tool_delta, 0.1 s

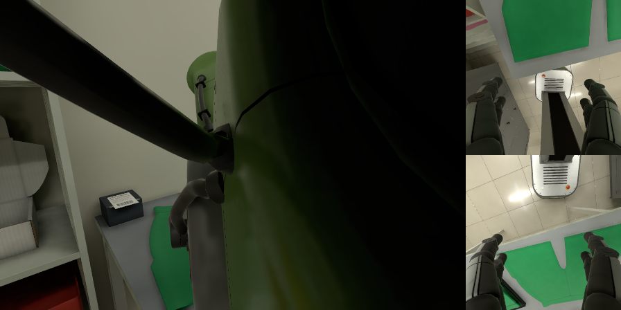R 214 203 520, 0 100 0, -93 0 -37, 126, tips 18 -74 147, 18 74 147, -18 74 147, -18 -74 147. L -27 233 421, 0 100 0, 93 0 37, 126, tips 18 74 147, 18 -74 147, -18 -74 147, -18 74 147. Base. Camera 1232, -1 24 97, 100 2 0

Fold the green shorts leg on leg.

R500500500500500500500 L500500500500500500500 B508486524
